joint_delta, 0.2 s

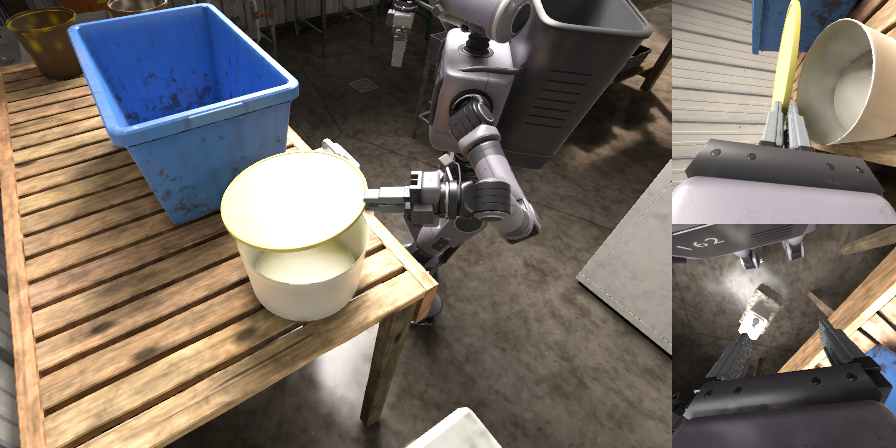R joints 138 1 -86 82 -42 98 -93, 275 48 272, 0 0 -100, 0 100 0, 94. L joints 126 125 -72 91 -68 71 -123, 251 682 272, 98 3 -20, -20 -1 -98, 9. Torso joints 383. Camera 206 1217 774, 14 -67 -73, -97 -23 2

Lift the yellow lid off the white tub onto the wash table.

L500470469472499468488492
